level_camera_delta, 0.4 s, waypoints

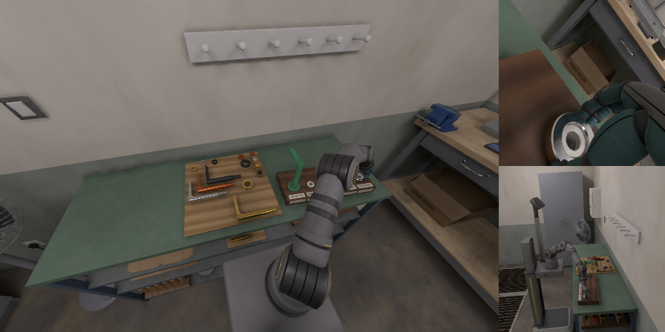R 541 633 517, 1 100 -3, 95 0 32, 49, tips 13 9 105, 18 70 106, 3 70 106. Base. Camera 688, 0 73 68, 100 0 0

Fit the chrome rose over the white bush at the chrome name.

R500500500500500500504t500499500i500503500m500502500 B500500500
